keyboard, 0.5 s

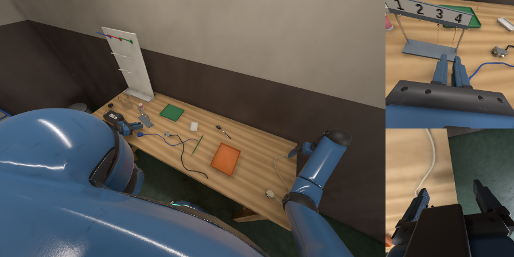R 586 652 292, 6 100 5, 89 -3 -46, 94. L -350 663 536, 62 48 62, 71 0 -70, 14. Base. Camera 713, 0 79 61, 100 0 0

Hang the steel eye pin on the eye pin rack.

L> a18 r71 w20 k6 e2 j1 x4
